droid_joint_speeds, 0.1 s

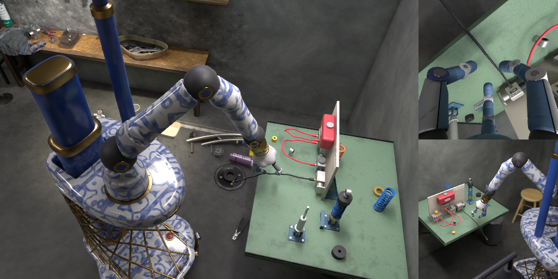R joints -54 45 -1 109 18 4 -15, 380 428 743, 22 31 -93, 58 72 38, 42, tips 0 -29 147, 25 14 146, -25 15 147. Torso joints 475. Base. Camera 684 -380 1923, -38 51 -77, 80 60 0

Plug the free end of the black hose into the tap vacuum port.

[0.01, 0.05, 0.05, -0.22, -0.55, 0.71, -0.56, 0.71, 0.000, 0.000, 0.000, 0.000, 0.000, 0.000, 0.000, 0.000, 0.000, 0.000, 0.000, 0.000, 0.00]
